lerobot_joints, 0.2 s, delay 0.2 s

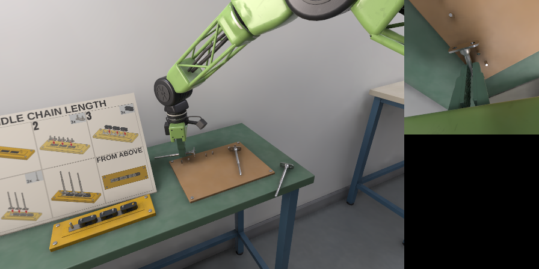R joints 1 58 69 0 53 -38, 1067 -25 841, 0 0 -100, -60 80 0, 7. Torso joints 621. Base. Camera 568 488 1299, 55 -69 -47, -81 -58 -8
{"j1.pos": 1.4, "j2.pos": 58.4, "j3.pos": 68.7, "j4.pos": -0.1, "j5.pos": 52.8, "j6.pos": -38.0, "grip.pos": 7, "t1.pos": 620.7, "forward.pos": 0.0, "left.pos": 0.0, "turn_left.pos": 0.0}

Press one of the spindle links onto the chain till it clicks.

{"j1.pos": 1.9, "j2.pos": 52.0, "j3.pos": 84.3, "j4.pos": 2.9, "j5.pos": 43.2, "j6.pos": -62.9, "grip.pos": 0, "t1.pos": 620.6, "forward.pos": -0.1, "left.pos": -0.2, "turn_left.pos": 0.0}
